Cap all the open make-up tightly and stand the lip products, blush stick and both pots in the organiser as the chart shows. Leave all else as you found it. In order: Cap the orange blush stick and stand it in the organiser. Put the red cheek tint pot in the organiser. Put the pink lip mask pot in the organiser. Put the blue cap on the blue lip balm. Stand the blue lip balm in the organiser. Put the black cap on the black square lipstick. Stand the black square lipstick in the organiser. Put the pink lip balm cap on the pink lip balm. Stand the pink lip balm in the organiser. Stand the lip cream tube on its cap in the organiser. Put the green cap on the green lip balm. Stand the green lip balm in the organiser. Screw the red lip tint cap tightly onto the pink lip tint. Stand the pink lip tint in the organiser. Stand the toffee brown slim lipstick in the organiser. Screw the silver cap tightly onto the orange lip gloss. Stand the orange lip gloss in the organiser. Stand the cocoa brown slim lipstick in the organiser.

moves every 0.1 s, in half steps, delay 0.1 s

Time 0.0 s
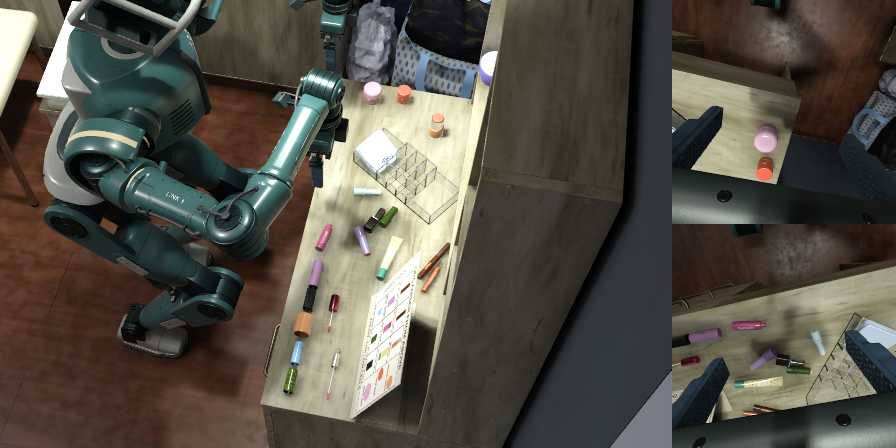C558 R497882525500600500519500598110e463838460 L504890605500600499520500598110e475846674

hold
E490501
E466502
E438504
E422505
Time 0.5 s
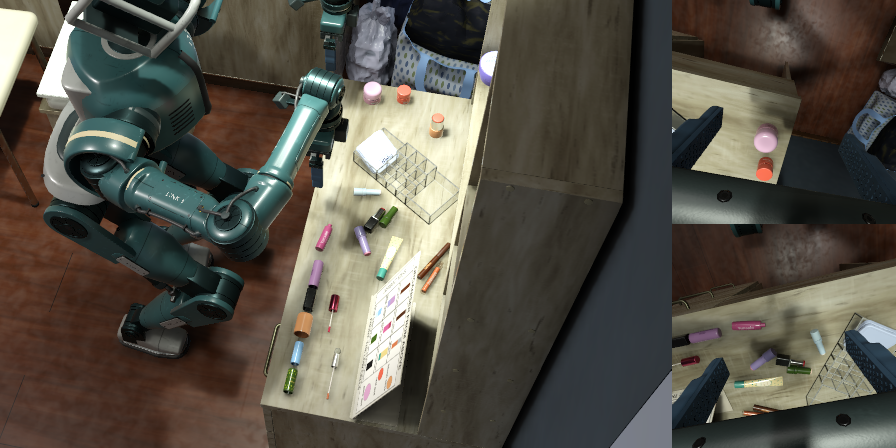C558 R497882525500600500519500598110e463838460 L504890605500600499520500598110e475846674

E429505
E454503
hold
hold
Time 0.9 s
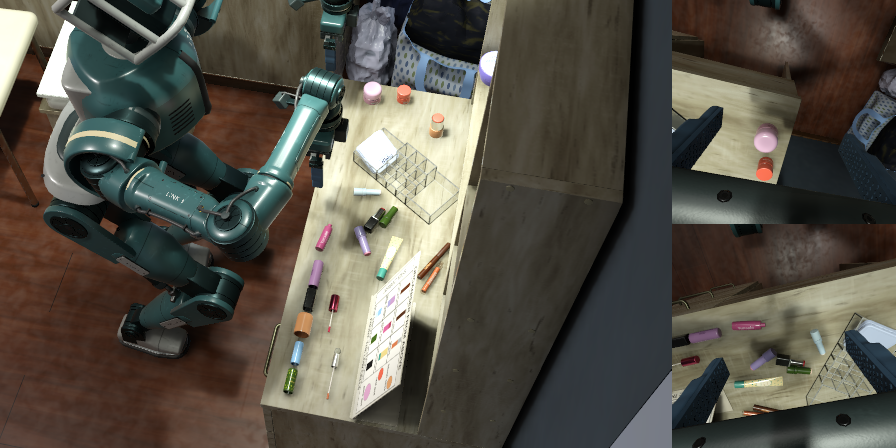C558 R497882525500600500519500598110e463838460 L504890605500600499520500598110e475846674

hold
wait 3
R500498500 L500498500
R500488500e500488500 L500488500e500488500
R500474500e500472500 L500474500e500472500
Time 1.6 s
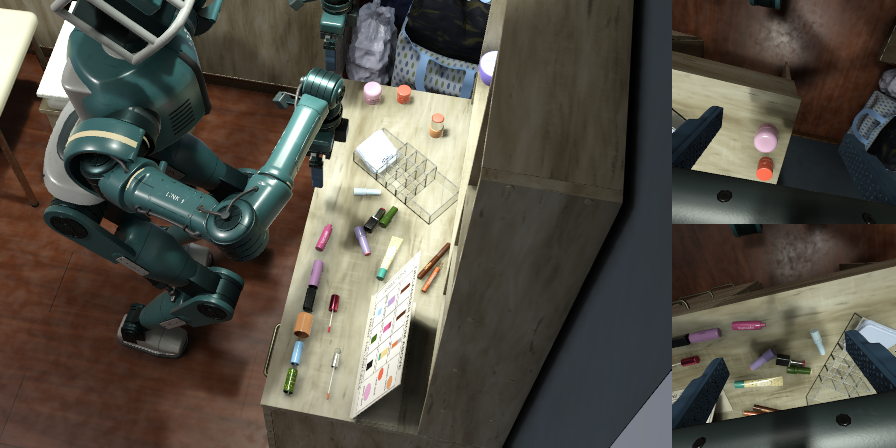C558 R497881525499600500519500598110e463837460 L504890605500600500520500598110e475845674

R500460500e500460500 L500460500e500460500
R500450500e500454502 L500450500e500456500
R500446500e500454502 L500446500e500454498
R500454500e500458500 L500456500e500458500
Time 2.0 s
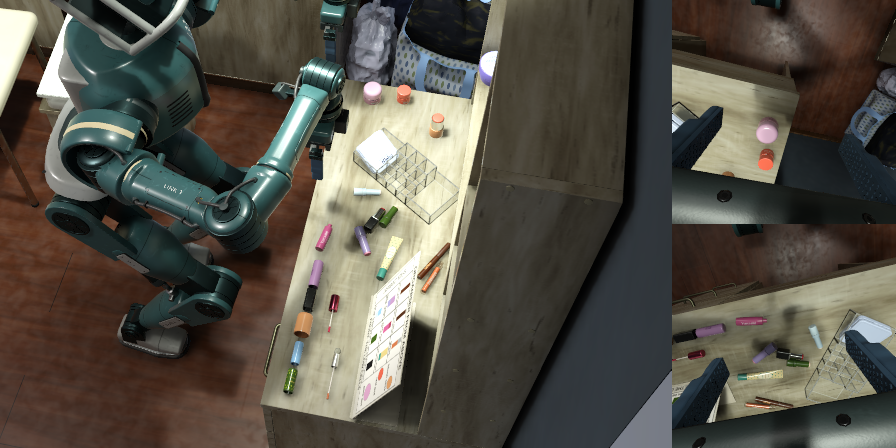C558 R497872525500600500519500598110e463828460 L504880605501600499520500598110e475836674

R500458500e500458500 L500458500e500458500
R500462500e500458500 L500460500e500460500
R500462500e500460500 L500460500e500460500
R500464500e500462500 L500466500e500462500
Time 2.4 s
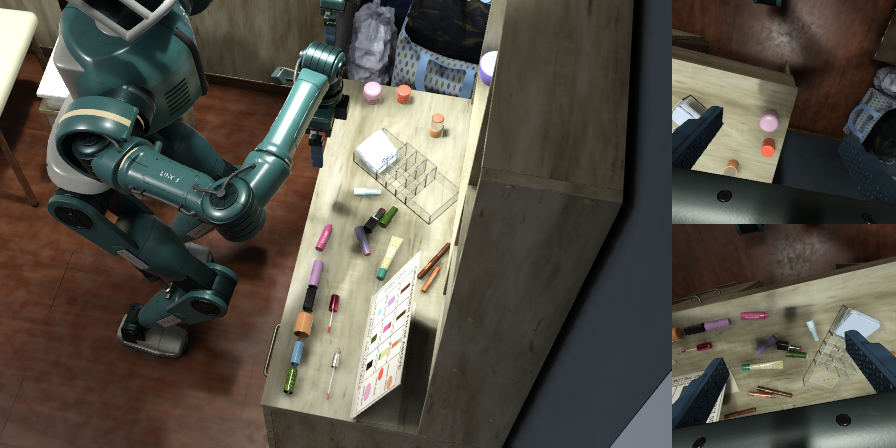C558 R497863525500600500519500598110e463819460 L504871605500600499520500598110e475827674

R500474500e502468498 L500476500e500466502
hold
hold
hold
